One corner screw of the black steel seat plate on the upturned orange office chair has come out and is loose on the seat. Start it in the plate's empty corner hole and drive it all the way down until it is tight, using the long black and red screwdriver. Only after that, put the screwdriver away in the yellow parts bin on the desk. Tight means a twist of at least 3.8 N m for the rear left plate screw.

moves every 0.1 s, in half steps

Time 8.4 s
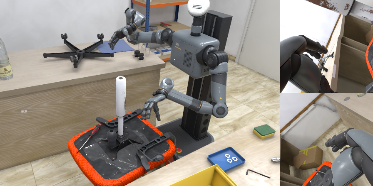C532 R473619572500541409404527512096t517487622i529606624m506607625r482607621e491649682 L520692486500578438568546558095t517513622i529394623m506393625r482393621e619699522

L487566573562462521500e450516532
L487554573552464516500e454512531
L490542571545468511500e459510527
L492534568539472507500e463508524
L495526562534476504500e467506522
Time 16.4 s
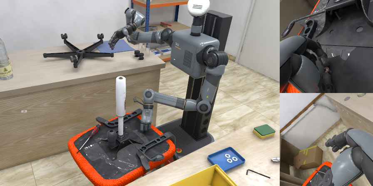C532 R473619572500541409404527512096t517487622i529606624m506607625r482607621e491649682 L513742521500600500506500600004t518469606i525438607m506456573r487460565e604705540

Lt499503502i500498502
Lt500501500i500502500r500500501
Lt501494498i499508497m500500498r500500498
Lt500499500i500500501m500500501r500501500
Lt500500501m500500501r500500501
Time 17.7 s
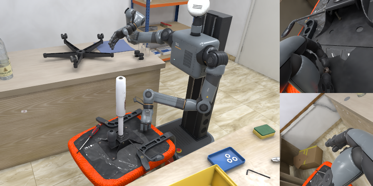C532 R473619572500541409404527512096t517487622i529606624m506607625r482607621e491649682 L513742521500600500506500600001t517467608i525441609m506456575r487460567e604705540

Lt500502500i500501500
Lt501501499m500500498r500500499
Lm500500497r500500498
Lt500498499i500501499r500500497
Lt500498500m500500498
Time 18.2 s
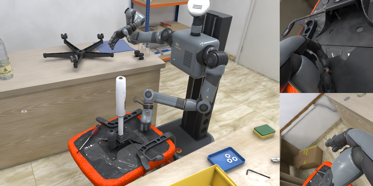C532 R473619572500541409404527512096t517487622i529606624m506607625r482607621e491649682 L513742521500600500506500600002t517468607i525441609m506456572r487460564e604705540

hold
Lm500500499
Li500501500
hold
Li500501500
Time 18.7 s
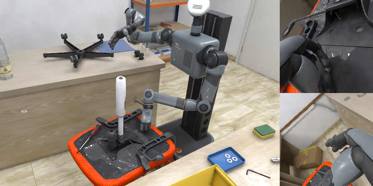C532 R473619572500541409404527512096t517487622i529606624m506607625r482607621e491649682 L513742521500600500506500600001t517467607i525442608m506456571r487460564e604705540

L500496500t500499500i500502500m500500499r500499499
L500488500r500499498
L499482494t500498499m500500498
L499480488i500502499
L499482474t500499501i500501501m500500505r500501505
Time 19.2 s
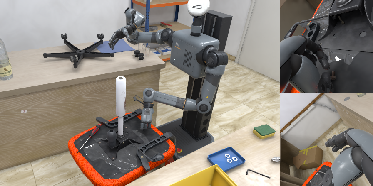C532 R473619572500541409404527512096t517487622i529606624m506607625r482607621e491649682 L513738519500600500506500600000t517465607i525445608m506456569r487459562e603705540

L499486456t500496501i500504501
L499490439500498500500
L498496431t500495500i500504500r500500501e500492466
L496502429t500496500
L498504451t500500499i500502499
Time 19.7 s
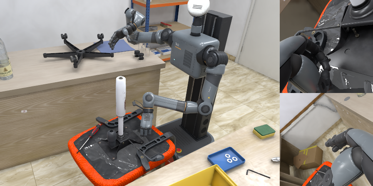C532 R473619572500541409404527512096t517487622i529606624m506607625r482607621e491649682 L512737502500600500505500600000t517460608i524448609m506456575r487460567e603703533

L500502482t501498498i500503498m500500498r500500498
Li500504498m500500497r500500497
Lr500500497
L500496514t500499500i500502499
L504490539t500501500i500497500m500500501r500500501
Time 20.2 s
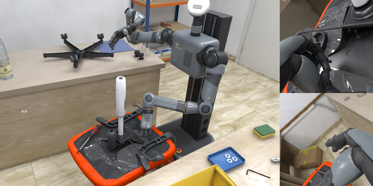C532 R473619572500541409404527512096t517487622i529606624m506607625r482607621e491649682 L513736504500600500505500600000t517461607i524450609m506456572r487460564e603703532

L503484557t500504500i501494500m500500502r500500503
L505480561t500509500i501488500m500500503
L503480563t500504500i501494500
L505482563t500507500i501492500m500500501
L504488549t500508501i501493500
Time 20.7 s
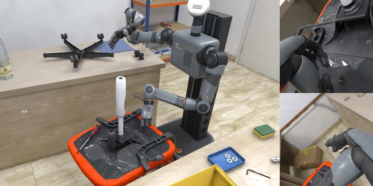C532 R472619572500541409404527512096t517487622i529606624m506607625r482607621e491649682 L514732520500600500505500600005t517469607i525438609m506456575r487460567e602704539

L501494522t500507501
L500498504t500504500
Lt500501500
hold
L502498502492510497500
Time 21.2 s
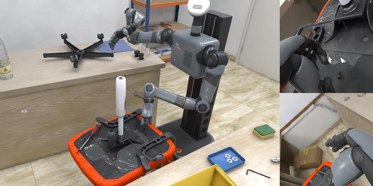C532 R473619572500541409404527512096t517487622i529606624m506607625r482607621e491649682 L514731522500600500506500600013t517474608i526433609m506456575r487460567e602705540

L504496504481528492500e514496467
L503492506475540489500
L503492506473542489500
L503494506471542489500
L505494509471544489500
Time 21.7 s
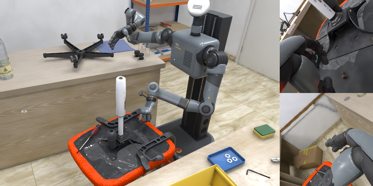C532 R473619572500541409404527512096t517487622i529606624m506607625r482607621e491649682 L515729523506596473542522588013t517474608i526433609m506456575r487460567e606703531

L503496506471544487500
L503500506471544487500e516480452
L501504506471542489500
L499506506473542489500
L499506506473544489500
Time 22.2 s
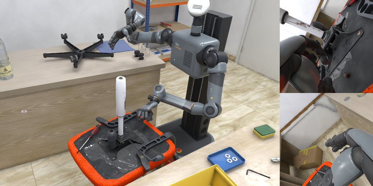C532 R472619572500541409404527512096t517487622i529606624m506607625r482607621e491649682 L515729524500585447576534555013t517474608i526433609m506456575r487460567e611698519

L500506504471544487500
L500506504471544487500
L500508504473544489500e510468453
L500508504473542489500e507464455
L500506502471542489500
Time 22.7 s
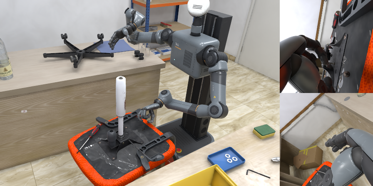C532 R472619572500541409404527512096t517487622i529606624m506607625r482607621e491649682 L514730524484569429594533511013t517474608i526433609m506456575r487460567e614690507

L500506502471544487500
L502508502473544487500
L500506500481532492500
L500504500490516497500
L500500500
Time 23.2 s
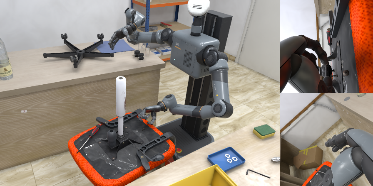C532 R473619572500541409404527512096t517487622i529606624m506607625r482607621e491649682 L513731525468557424594525479013t517474608i526433609m506456575r487460567e616682500

hold
hold
L498514496
L497530494500502500500
L495534495500504500500
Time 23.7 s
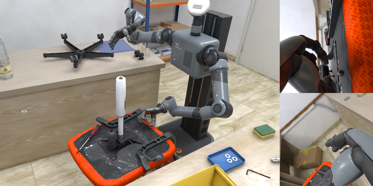C532 R473619572500541409404527512096t517487622i529606624m506607625r482607621e491649682 L513735524467557425594525478013t517474608i526433609m506456575r487460567e616683500

L496528496
L498524496
L500520498500502500500e492500499
L500510500
hold
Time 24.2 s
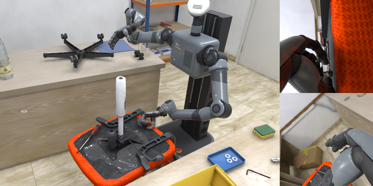C532 R473619572500541409404527512096t517487622i529606624m506607625r482607621e491649682 L512740523466557425594525476013t517474608i526433609m506456575r487460567e615683500

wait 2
L498502498502500498500t500499500i500501500
L497504494i500500501
L495504489502500498500t500497499i500502499m500500499
L497504490504500498500t500498500i500502500m500500499
L497502492t501497499i500504499r500500499
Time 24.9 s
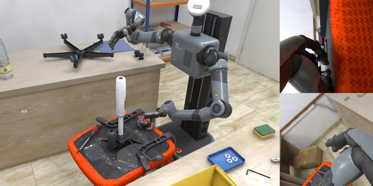C532 R473619572500541409404527512096t517487622i529606624m506607625r482607621e491649682 L512741522467559427594524477010t517472607i526435608m506456574r487460567e615683500

L497502492502500500500t501493497i500507497m500500497r500500497
Lt501489496i499510495
Lt499502501i500498501m500500501r500500501
Lt499506503
Lt500508503i501493503
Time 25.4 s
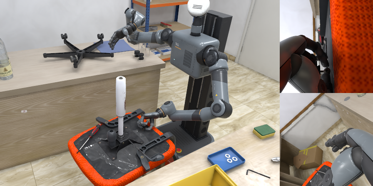C532 R473619572500541409404527512096t517487622i529606624m506607625r482607621e491649682 L511741520467560427594525477005t517469607i525438608m506456574r487460566e615682499

L500500500i500497501
hold
hold
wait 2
L502502498500504498500t501500500i500501500
L502502498500508498500t501495498i500505498m500500499r500500499
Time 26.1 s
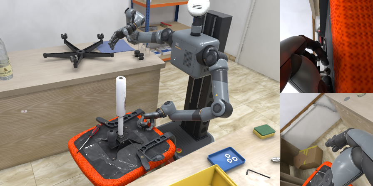C532 R473619572500541409404527512096t517487622i529606624m506607625r482607621e491649682 L511741520466560428594524475009t517472607i526436609m506456575r487460566e615682499

L502502498500506500500t502489496i499510495m500500497r500500497
Lt502486495i499513494
Lt501490497i499508497m500500497r500500497
Lt500505502i501494504m500500503r500500503
Lt501506502i501492504
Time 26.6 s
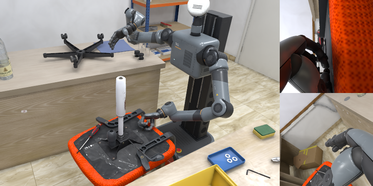C532 R473619572500541409404527512096t517487622i529606624m506607625r482607621e491649682 L511742520464560428593524474001t517466607i525441607m506456573r487460565e616681498

Lt501508501i501491504
Lt500505501i500495502
Li500501500
L500502500t500500501i499504499
Lt500497500i499506499
Lt500496500i499506499
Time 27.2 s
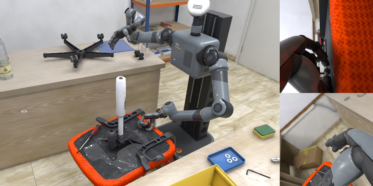C532 R473619572500541409404527512096t517487622i529606624m506607625r482607621e491649682 L511741520464560428593524474007t517471608i525438609m506456575r487460567e616681498

Li500505500
Li500505500
Lt501498500i500505500
Lt500497500i499505500
Lt500497500i499505500
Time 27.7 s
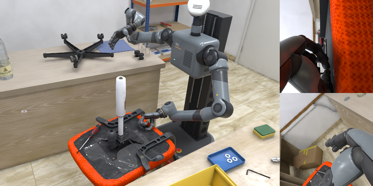C532 R473619573500541409404527512096t517487622i529606624m506607625r482607621e491649682 L511741521464560428593524474000t517467608i525444609m506456575r487460567e616681498

Lt500499499i500502499m500500499r500500499
Lm500500498r500500498
Lt501498499i500503499m500500497r500500497
Lm500500497
Lr500500498
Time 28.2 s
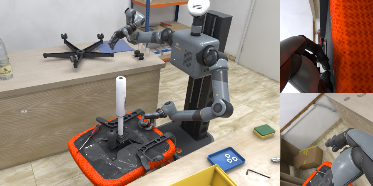C532 R473619572500541409404527512096t517487622i529606624m506607625r482607621e491649682 L511741521464560428593524474000t517465607i525446609m506456572r487460564e616681498

hold
Lt500499500
hold
hold
L502494500504502498500
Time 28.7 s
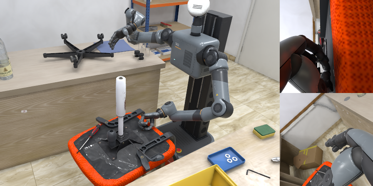C532 R473619572500541409404527512096t517487622i529606624m506607625r482607621e491649682 L511741521464560428593524474000t518464607i524447609m506456571r487460563e616681498

L504486502509502495500i500499500m500500501r500500502
L500482500519500492500t500503500i501494500m500500503r500500503
L498484496530498487500t500501500i501495500m500500504r500500503
L497486492536500482500t500504500i501494500
L495490489543500479500t500502500i500497500m500500501e502456470
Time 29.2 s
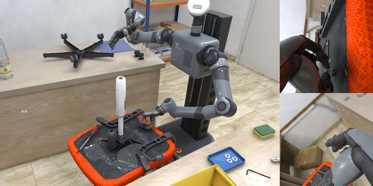C532 R473619572500541409404527512096t517487622i529606624m506607625r482607621e491649682 L511738520471577443595520478000t518466607i525442609m506456575r487460566e618675494

L493492487545500479500t500504500i501496500e496452469
L493492487545500479500t500502500e493450471
L495492487545500479500t500503500i500497500e491448473
L495492487547500479500e485442472
L496494485547498479500t500503500i500497500
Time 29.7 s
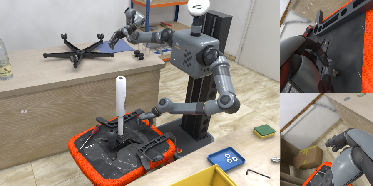C532 R473619572500541409404527512096t517487622i529606624m506607625r482607621e491649682 L511737519485596477598511483005t518469607i525438609m506456575r487460566e616661486

L494494485543498479500
L497496492528500487500
hold
hold
hold
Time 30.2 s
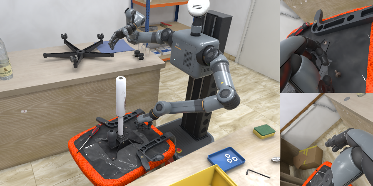C532 R473619572500541409404527512096t517487622i529606624m506607625r482607621e491649682 L510736518496600502599504485009t517472607i526435609m506456575r487460566e613653483

L500504502498526498500
L497508506498552498500
L494504503498554498500
L496504504498546498500
L498502504500542498500t500501500
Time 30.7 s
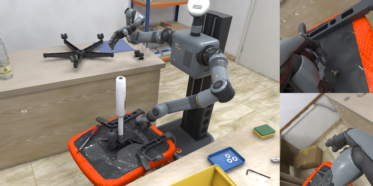C532 R472619572500541409404527513096t517487622i529606624m506607625r482607621e491649682 L510738519498600502587502450009t517472607i526435609m506456575r487460566e600640481

L498500498498534500500
L496500496496528500500e455464509
L500504502498526498500e483504504
L501504506500526496500
L499504506500528498500i500499500
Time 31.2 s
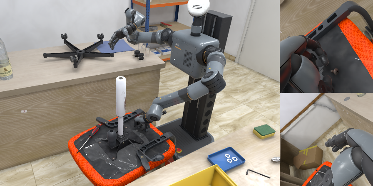C532 R473619572500541409404527512096t517487622i529606624m506607625r482607621e491649682 L509739520499600501570501428010t517472607i526435609m506456575r487460566e590632482

L499506506498540498500
L499508506498550498500
L497510506500544498500
L498512504500528498500
L500514502498514498500
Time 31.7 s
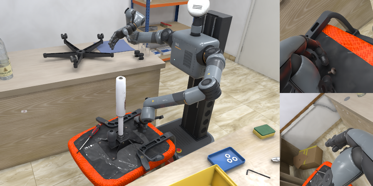C532 R472619572500541409404527512096t517487622i529606624m506607625r482607621e491649682 L509741521500600501540501408010t517472607i526434609m506456575r487460566e587643484

L500514500
L500512498
L500510498
hold
hold
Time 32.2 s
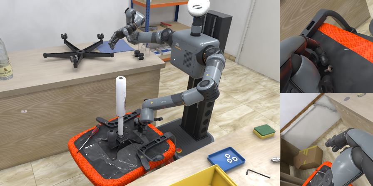C532 R473619572500541409404527512096t517487622i529606624m506607625r482607621e491649682 L509744521500600500539500408010t517472607i526435608m506456575r487460566e586644485

L500504500500500500500i500500501
L500506500
hold
Lt500500501
Li500499502
Lt500501501
L502506498t500500501i500499501
L504504500500502500500t500497499i500502499m500500499
L506504501500506500500t501494498i500505498m500500497r500500497e494496501
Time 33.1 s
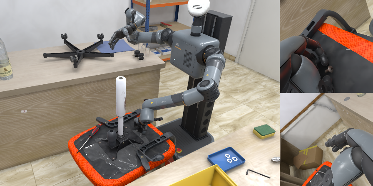C532 R473619573500541409404527512096t517487622i529606624m506607625r482607621e491649682 L509744521500600500538500407009t517472607i526435608m506456575r487460566e586645485

Lt501489496i499510496e494494501
Lt502485494i499513494m500500497r500500497
Lt501487495i499511495m500500497r500500497
L500502500t501493498i500506498m500500497r500500497
Lt501498501i500503500m500500497r500500497
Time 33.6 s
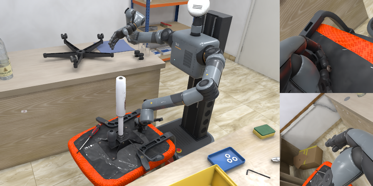C532 R473619572500541409404527512096t517487622i529606624m506607625r482607621e491649682 L509744521500600500536500407000t518460603i525444606m506456570r487460562e585644485

Lt500503502i500500501m500500497r500500497
Lt500506503i500497502m500500497
Lm500500497r500499498
Lt500500502i500499502m500500499r500499501
Lt500498501i500501501r500499501
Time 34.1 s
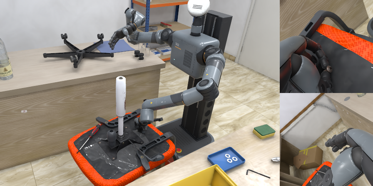C532 R473619572500541409404527512096t517487622i529606624m506607625r482607621e491649682 L509744521500600500536500407000t518464606i525444607m506456566r487459558e585644485

Lr500499500
Lt500498500i500502500
Lm500500499
hold
Lt500498500
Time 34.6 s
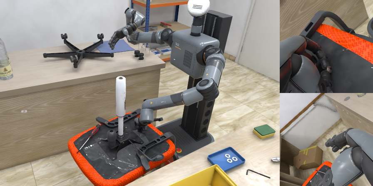C532 R473619572500541409404527512096t517487622i529606624m506607625r482607621e491649682 L509744521500600500536500407000t518462606i525445607m506456565r487458559e585644485

Lr500500499
hold
hold
L502500500
L502496500
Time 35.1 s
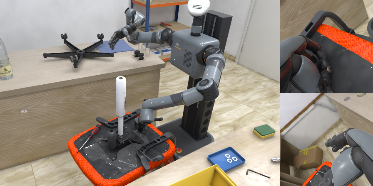C532 R473619572500541409404527512096t517487622i529606624m506607625r482607621e491649682 L509744521500600500536500407000t518462606i525445608m506456565r487458558e586644485

L500490500i500502499
L500486500i500503499
L500484500t500498499
L500484500
L500490500
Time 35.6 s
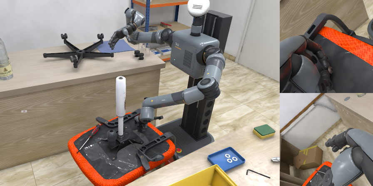C532 R473619572500541409404527512096t517487622i529606624m506607625r482607621e491649682 L510740521500600500536500407000t517461606i525445608m506456565r487458558e587642484

L500496500
hold
hold
L500500484500476500500
L500498470500452500500
L502496462500442502500
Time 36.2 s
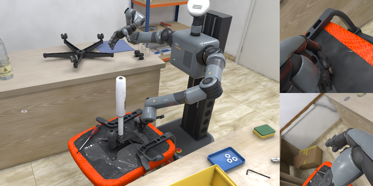C532 R472619572500541409404527512096t517487622i529606624m506607625r482607621e491649682 L509740518501600500552500414000t517461606i525445608m506456565r487458558e590640483

L502496464500444502500e517460492
L499498472500456502500i500503499e502456496
L498498480500468502500
L500500482500472500500t501498500
L500498480500474500500e485466504
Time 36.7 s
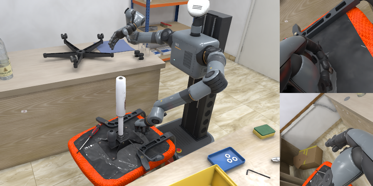C532 R472620572500541409404527512096t517487622i529606624m506607625r482607621e491649682 L510739511500600500581500441000t517461607i525446608m506456565r487458558e591629482

L502500486500474500500t501497499e519504494
Re500500498 L501500488500472500500i500503498e552542488
L504500484500470500500
L503498478500468502500
L501500474500462502500
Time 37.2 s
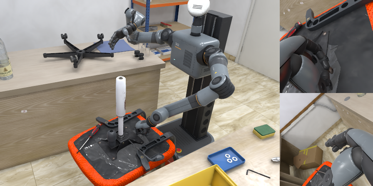C532 R473619572500541409404527512096t517487622i529606624m506607625r482607621e491649682 L510739506501600500593499464000t517461607i525446608m506456565r487458558e602638480

L500500470500452502500
L502500464500444502500
L502498462500440502500
L500498464500442502500
L500498466500442502500
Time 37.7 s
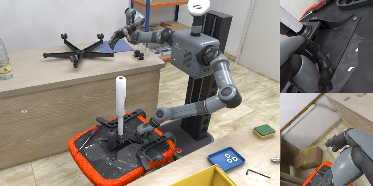C532 R473619572500541409404527512096t517487622i529606624m506607625r482607621e491649682 L510739497500600501599500514000t517461607i525446608m506456565r487458558e614652483

L499500476498458500500
L499500490498482500500
hold
hold
hold
hold
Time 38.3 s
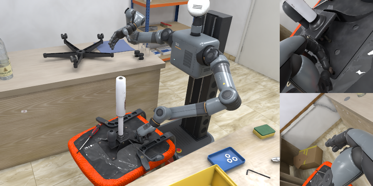C532 R473619572500541409404527512096t517487622i529606624m506607625r482607621e491649682 L510738493500600500595500532000t517461607i525446608m506456565r487458558e615655484

L500506504
L497512508
L497512508
L497510508
L499510506
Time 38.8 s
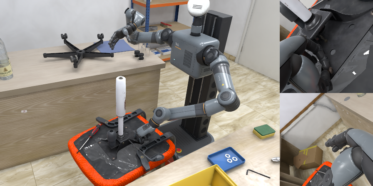C532 R473619572500541409404527512096t517487622i529606624m506607625r482607621e491649682 L509741495500600500595500532000t517461607i525446608m506456565r487458558e614658484

L500508502
L500506500
L500506500
L500508500
L500508502
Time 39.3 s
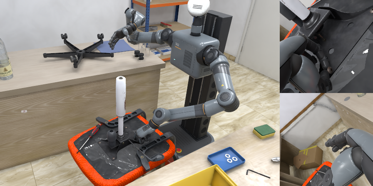C532 R473619572500541409404527512096t517487622i529606624m506607625r482607621e491649682 L509743495500600500595500532000t517461606i525446608m506456565r487458558e614659485

L502506502
hold
hold
Lt502498500
Lt501499500i500501499
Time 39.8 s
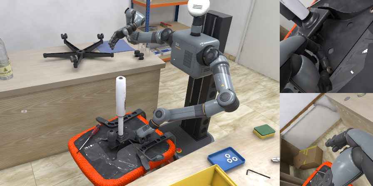C532 R473619572500541409404527512096t517487622i529606624m506607625r482607621e491649682 L509743495500600500595500532000t517461607i525446608m506456565r487458558e614659485

Lt500501500i500499500
Lt500502500i500498500
Lt500502500i500498500
Lt500503500i500497500
Li500497501
L500502500t500503500i500497501
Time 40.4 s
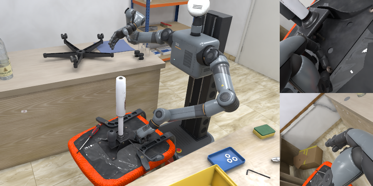C532 R473619572500541409404527512096t517487622i529606624m506607625r482607621e491649682 L510743495500600500595500532000t517464606i525443607m506456565r487458558e614659485

Lt500504500i501496501
Lt500509502i501490501m500500504r500501504
L500500500t500505501i501493502m500500506r500501505
L500498500t500509502i501490502m500500506r500501505
Li500493502m500500505r500501505
